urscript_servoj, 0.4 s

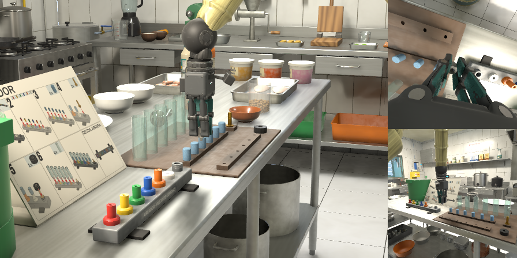R joints 148 14 8 113 -26 -40 43, 680 -246 998, -1 0 -100, 40 92 -1, 13. Torso joints 623. Base. Camera 803 1325 1388, -6 -97 -24, -100 7 -1
servoj([2.5841, 0.2468, 0.1388, 1.9671, -0.4533, -0.6977, 0.7582])
rq_move(225)
set_torso([0.623])
set_base([0.000, 0.000, 0.0000])

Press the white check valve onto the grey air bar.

servoj([2.4908, 0.1508, 0.2442, 1.8220, -0.3909, -0.7473, 0.8107])
rq_move(254)
set_base([0.000, 0.000, 0.0002])
